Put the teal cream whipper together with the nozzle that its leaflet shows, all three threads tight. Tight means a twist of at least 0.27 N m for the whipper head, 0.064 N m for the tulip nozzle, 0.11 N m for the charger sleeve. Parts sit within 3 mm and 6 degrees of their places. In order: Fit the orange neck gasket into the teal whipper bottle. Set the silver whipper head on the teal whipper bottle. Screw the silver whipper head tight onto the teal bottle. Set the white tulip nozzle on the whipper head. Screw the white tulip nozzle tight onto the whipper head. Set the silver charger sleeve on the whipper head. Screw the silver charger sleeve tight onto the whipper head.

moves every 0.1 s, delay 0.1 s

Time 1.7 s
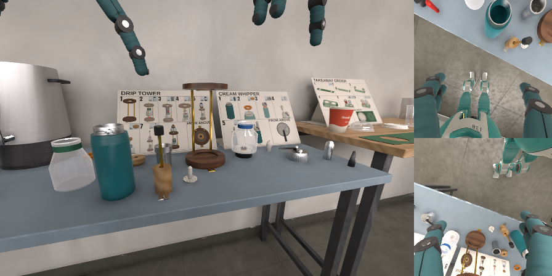C514 R535474315500600500420500439126t500425646i512574647m488574647e607432303 L464487300500600500579500561126t500575645i512426647m488426647e416439244 E462515

hold
E510501
E534502
E567504
E598505
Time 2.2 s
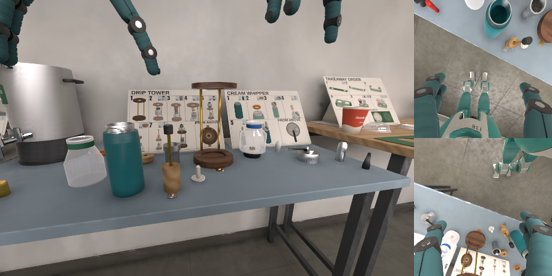C514 R542474312500600500416500446126t500425646i512574647m488574647e613432295 L470487303500600500584500555126t500575645i512426647m488426647e418439251 E467515

E618507
E623507
E611507
E584505
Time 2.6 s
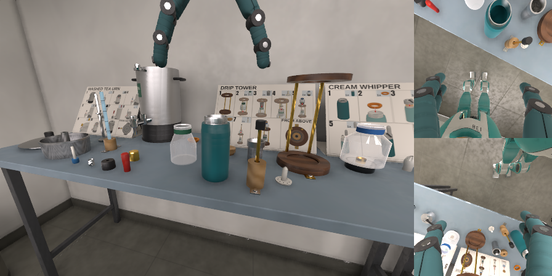C516 R579473283500600500400500493126t500425646i512574647m488574647e633431234 L511486309500600500600500508126t500575645i512426647m488426647e440439288 E495516

hold
hold
hold
hold
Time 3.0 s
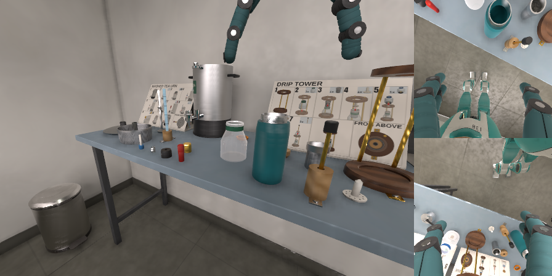C517 R589473265500600500401500515126t500425646i512574647m488574647e631431205 L529486306500600500599500486126t500575645i512426647m488426647e456438301 E508517

hold
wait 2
L491500506500498500500t500494500i500506500m500506500
L481500513500496500500t500488500i500512500m500512500
L470501520500494500500t500488500i500512500m500512500
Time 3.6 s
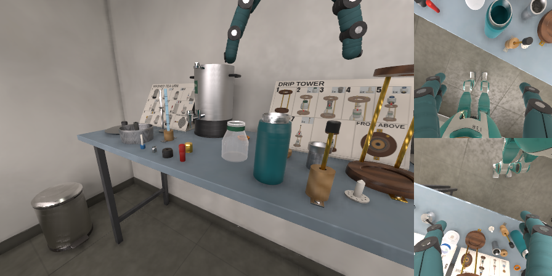C517 R590473264500600500401500515126t500425646i512574647m488574647e631431204 L528486307500600500599500486126t500574646i512428647m488428647e454438301 E509517

L463501526500493500500t500490500i500511500m500511500
L459501528500492500500t500493500i500511500m500511500
L459501527500492500500t500495500i500511500m500511500
L459501528500492500500t500495500i500504500m500504500
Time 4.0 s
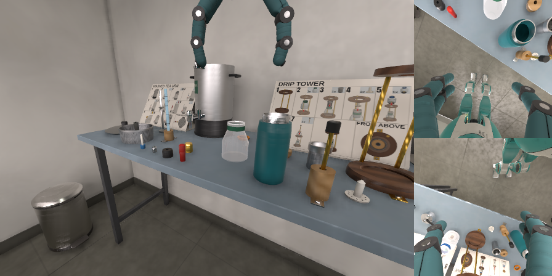C517 R590473264500600500401500515126t500425646i512574647m488574647e631431204 L513486317500600500600500497100t500560646i512443647m488443647e441440302 E509517

L461501527500492500500t500494500i500504500m500504500
L468501522500493501500t500497500i500500499m500500499
L478500516500496501500t500498500i500506500m500506500
L489500508500498500500i500502500m500502500
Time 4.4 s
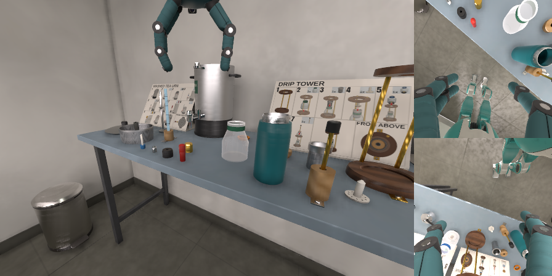C517 R590473264500600500401500515126t500425646i512574647m488574647e631431204 L496487328500600500600500509087t500554646i512449647m488449647e428442301 E509517

Li500502500m500502500
Lt500489500i500508500m500508500
Lt500497500i500499500m500499500
L500500500i500498500m500498500
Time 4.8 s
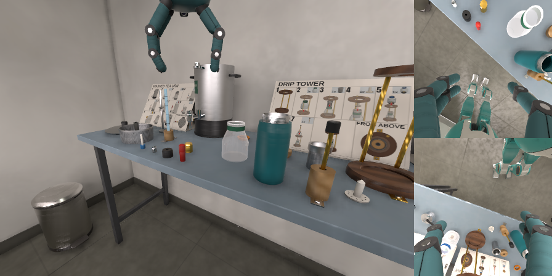C517 R590473264500600500401500515126t500425646i512574647m488574647e631431204 L493487330500600500599500510081t500551646i512453647m488453647e426442301 E509517

B506499496
B517498490
B530496483
B541494477
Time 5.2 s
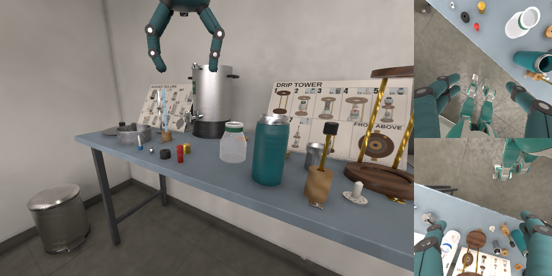C516 R590473264500600501401500515126t500425646i512574647m488574647e632431205 L493486330500600501599500510081t500550646i512452647m488452647e426442302 E509517

B549492472
B555491468
B560490466
B562490465
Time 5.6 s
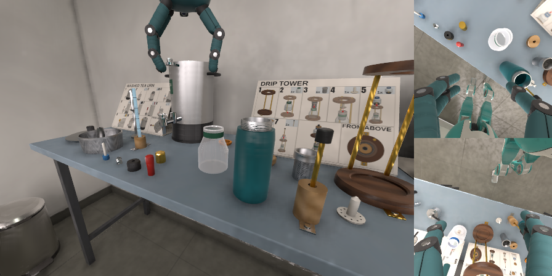C517 R590473264500600500401500515126t500425646i512574647m488574647e631431204 L493487330500600500599500510082t500550646i512451647m488451647e426442301 E509517

B561490465
B558490466
B553491469
B546492473
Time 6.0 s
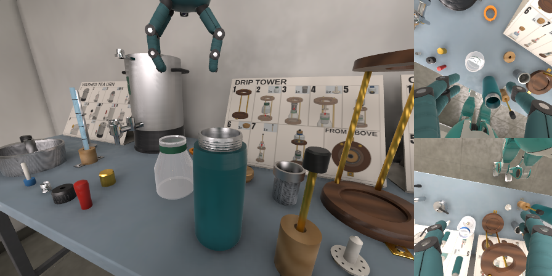C517 R590473264500600500401500515126t500425646i512574647m488574647e631431204 L493487330500600500599500510082t500550646i512451647m488451647e426442301 E509517

B537494478
B526496485
B514498492
hold
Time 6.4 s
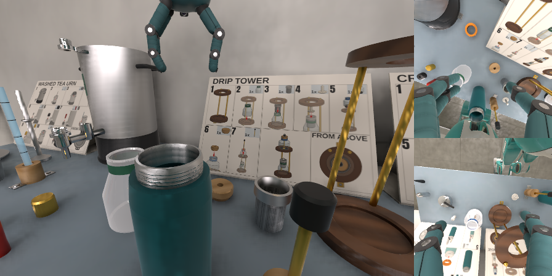C517 R590473265500600500401500515126t500425646i512574647m488574647e631431204 L493487330500600500599500510082t500550646i512451647m488451647e426442300 E509517

hold
hold
hold
hold
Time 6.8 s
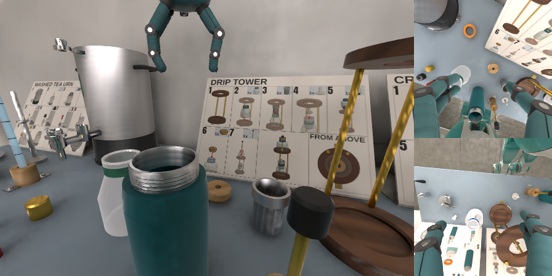C517 R590473264500600500401500515126t500425646i512574647m488574647e631431205 L493487330500600500599500510082t500550646i512451647m488451647e426442301 E509517

hold
hold
hold
Le499489496
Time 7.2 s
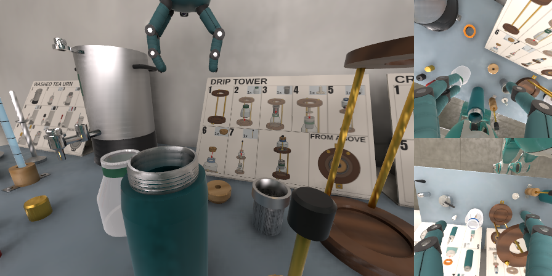C517 R590473264500600500401500515126t500425646i512574647m488574647e631431204 L493487330500600500599500510082t500550646i512451647m488451647e426442301 E509517

Le499478492
Le501474491
Re498496499 Le503474490
Le505474489
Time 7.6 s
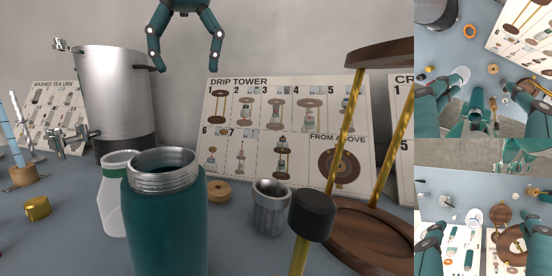C517 R590473264500600500401500515126t500425646i512574647m488574647e631431204 L493487330500600500599500510082t500550646i512451647m488451647e426435298 E509517

L499501501e505477489
L500498501e507476488
Le510475487
L500499500501500500500e509476486
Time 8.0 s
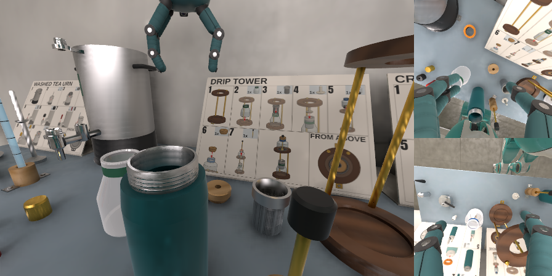C517 R590473264500600500401500515126t500425646i512574647m488574647e631430204 L493487330500600500599500510082t500550646i512451647m488451647e429424293 E509517

Le511479487
Le512479486
Le515480486
Le517480486
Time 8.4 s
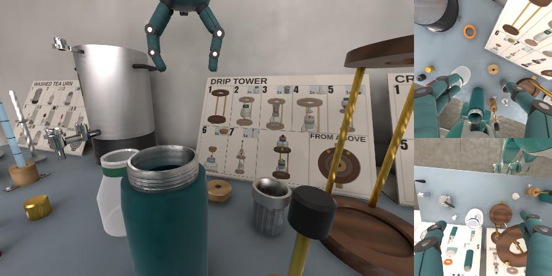C517 R590473264500600500401500515126t500425646i512574647m488574647e631430204 L493487330500600500599500510082t500550646i512451647m488451647e434414288 E509517

L500500501e518483486
Le519483485
Le519486486
L500498500e514489489
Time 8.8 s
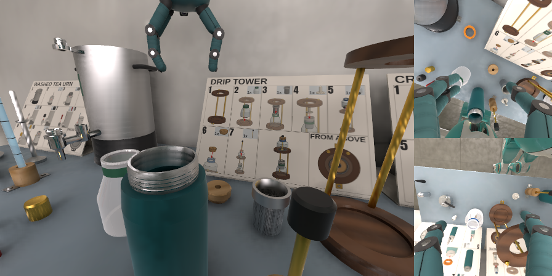C517 R590473264500600500401500515126t500425646i512574647m488574647e631430204 L493487330500600500599500510082t500550646i512451647m488451647e442406281 E509517

Le506496495
hold
hold
hold
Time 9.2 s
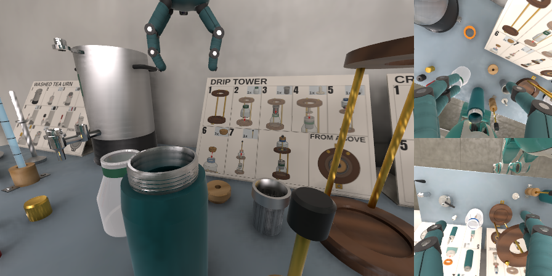C517 R590473264500600500401500515126t500425646i512574647m488574647e631430204 L493487330500600500599500510082t500550646i512451647m488451647e446403279 E509517

L495508505503498500500e495503503
L490517511505496501500e489508509
L484527517504497501500e483517517
L481533522504498500500e479524522
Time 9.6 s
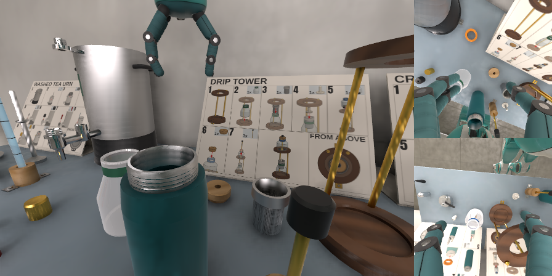C517 R590473264500600500401500515126t500425646i512574647m488574647e631431204 L491491333499600504599500513082t500550646i512451647m488451647e443405280 E509517

L479539524504498501500e478530524
L479537525505496501500e479532522
L481538526504493500500e483535522
L483538527503492500500e487537521
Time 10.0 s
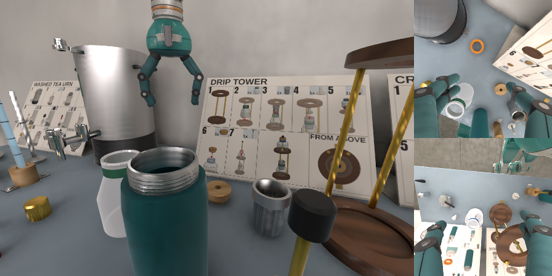C517 R590473264500600500401500515126t500425646i512574647m488574647e631430204 L482506343498600510598500518082t500550646i512451647m488451647e434417290 E509517

L484537528502493500500e496534519
L485539527500495500500
L489535525501497500500
L490534521501498500500
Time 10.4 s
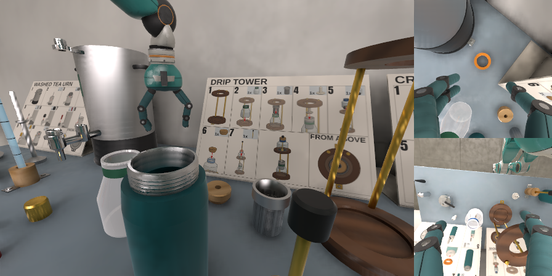C517 R590473264500600500401500515126t500425646i512574647m488574647e631430204 L475523355497599511596500528082t500550646i512451647m488451647e432433299 E509517

L493529516501498500500
L495524511
L497518506
L499513502
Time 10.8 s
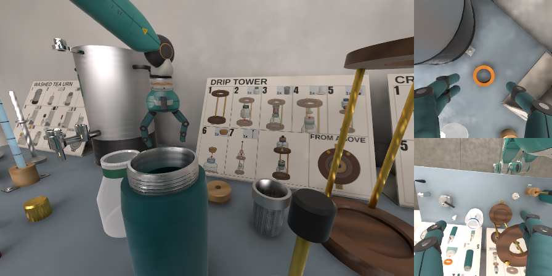C517 R590473264500600500401500515126t500425646i512574647m488574647e631430204 L472536363496599512595500531082t500550646i512451647m488451647e434444303 E509517

L500506501500500500500
hold
L500500500
hold
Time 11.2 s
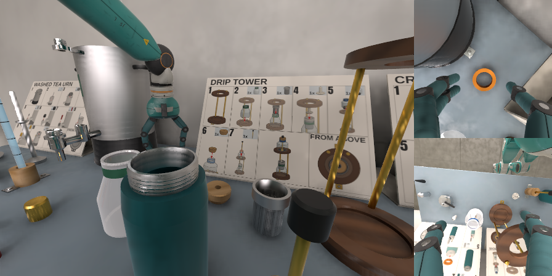C517 R590473264500600500401500515126t500425646i512574647m488574647e631430204 L471540364496599512595500531082t500550646i512451647m488451647e435447304 E509517

L500501500
L501504499
L503509498
L503514498
L503518498
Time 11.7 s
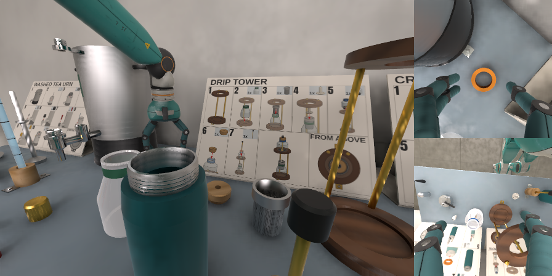C517 R590473264500600500401500515126t500425646i512574647m488574647e631430204 L472543363496599512595500531082t500550646i512451647m488451647e435448304 E509517

L502519499
L500517500
L500512500
L501507500
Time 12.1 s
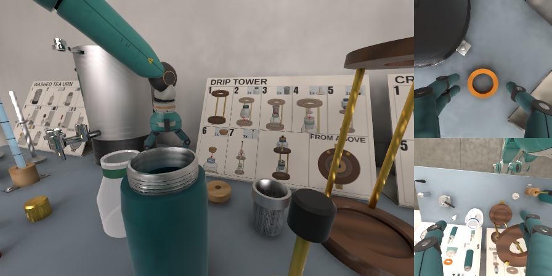C517 R590473264500600500401500515126t500425646i512574647m488574647e631430204 L473550363496599511595500531082t500550646i512451647m488451647e437452305 E509517

L500503500
hold
hold
hold
hold
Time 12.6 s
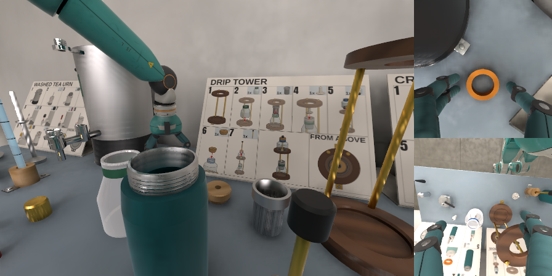C517 R590473264500600500401500515126t500425646i512574647m488574647e631430204 L473552363496599512595500531082t500550646i512451647m488451647e437454305 E509517

Lt500496499i500504500m500504500
Lt500488499i500512500m500512500
Li500512500m500512500
Lt500492500i500512500m500512500
Lt500491500i500505500m500505500
Lt500496500i500505500m500505500
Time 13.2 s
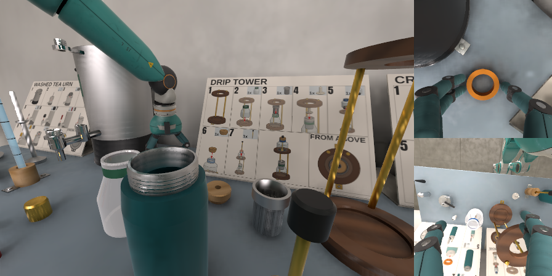C517 R590473264500600500401500515126t500425646i512574647m488574647e631430204 L473552363496599512595500531059t500539645i512463647m488463647e437454305 E509517

Lt500496500i500505500m500505500
Lt500499500i500503500m500503500
Lt500495499i500503499m500504499
Lt500491499i500505499m500505499
hold
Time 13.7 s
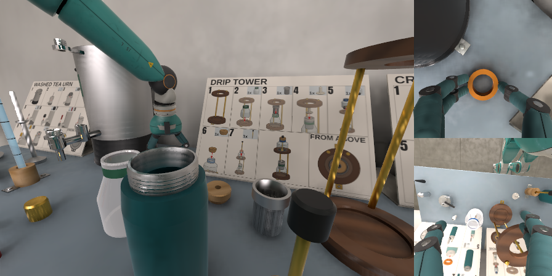C517 R590473264500600500401500515126t500425646i512574647m488574647e631430204 L473552363496599512595500531049t500534645i512468646m488468646e437454305 E509517

Lt500491499i500507499m500507499
Li500508499m500508499
Lt500495499i500506499m500506499
Lt500497500i500503500m500504500
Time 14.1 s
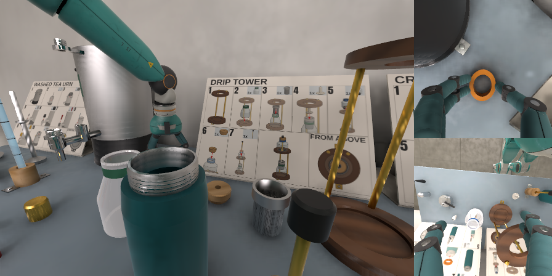C517 R590473264500600500401500515126t500425646i512574647m488574647e631430204 L473552363496599512595500531040t500529645i512472646m488471646e437454305 E509517

L500498500t500499500i500501500m500502500
L501490498i500500501m500501500
L502479494t500500499i500499500
L503469487m500501500e488477494
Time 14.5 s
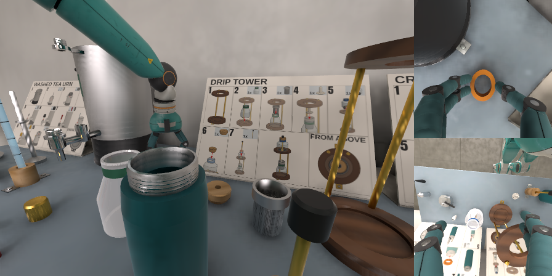C517 R590473264500600500401500515126t500425646i512574647m488574647e631430204 L473549362496599512595500531040t500530645i512472647m488472646e436452305 E509517

L503462479t500501500m500500501
L505460474499500500500
L506462471
L507464469m500501499
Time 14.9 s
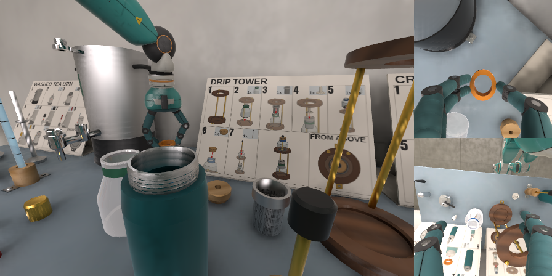C517 R590473264500600500401500515126t500425646i512574647m488574647e631430204 L475532352496599512595500531043t500532645i512471646m488471647e431439301 E509517

L508465469
L510466469499499500500
L513467468e499474485
L517469467e503476486
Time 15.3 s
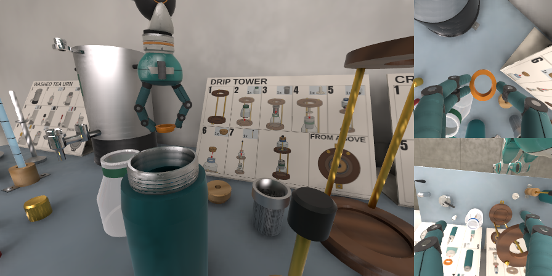C517 R590473264500600500401500515126t500425646i512574647m488574647e631430204 L479516338496599512595500531044t500532645i512471646m488471647e426426294 E509517

L520471467m500501500e504479487
L521474465
L520478465e503488492
L516483470e501493495
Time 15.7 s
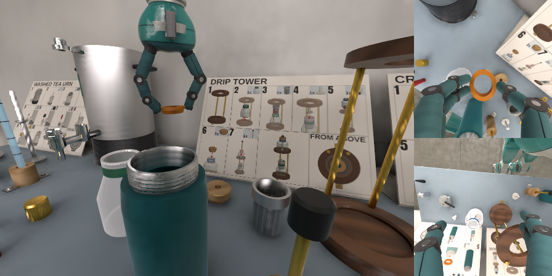C517 R590473264500600500401500515126t500425646i512574647m488574647e631430204 L487504323496599512595500531044t500532645i512471646m488470647e428416288 E509517

L511488477499500500500
L508493484i500500501
L505495489
L502498494
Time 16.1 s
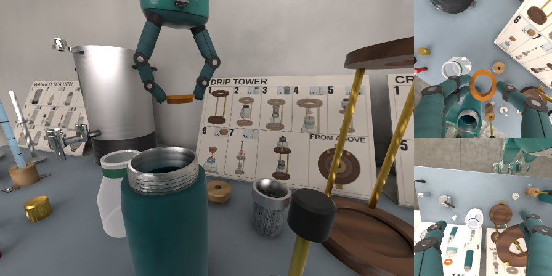C517 R590473264500600500401500515126t500425646i512574647m488574647e631430204 L492499314496599511595500531044t500532645i512471647m488470647e429413286 E509517

Li500501500
hold
hold
B496499500
B484496501
